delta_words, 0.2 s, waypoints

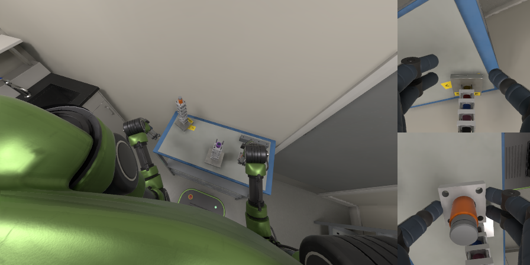R 256 728 250, 0 100 0, -42 0 -91, 46, tips 0 -31 145, 12 31 147, -12 31 147. L -284 727 413, 24 95 19, -64 0 77, 58, tips 0 38 145, 12 -37 146, -12 -37 147. Base. Camera 910, 0 87 49, 100 0 0

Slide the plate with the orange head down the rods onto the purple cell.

R left 38 up 62 away 13 ccw 2 close 15t500509498i500492499m500493499 L open 1t500500500i500500500m500500500 B500500500
